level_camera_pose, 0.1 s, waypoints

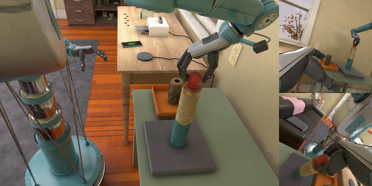R 177 332 472, 0 100 0, -99 0 16, 37, tips 15 21 124, 22 73 125, 4 72 125. L -202 518 828, 48 36 -80, -86 36 -36, 96, tips 15 12 123, 21 -106 124, 4 -106 125. Base. Camera 674, 3 64 76, 100 -4 0
R544583368500600500401500516037t500500500i500500500m500500500 L449629457548536420414536464096t500500500i500500500m500500500 B500500500

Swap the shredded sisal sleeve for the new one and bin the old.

R544583368501600499433501575022t503526493i499484496m500492498
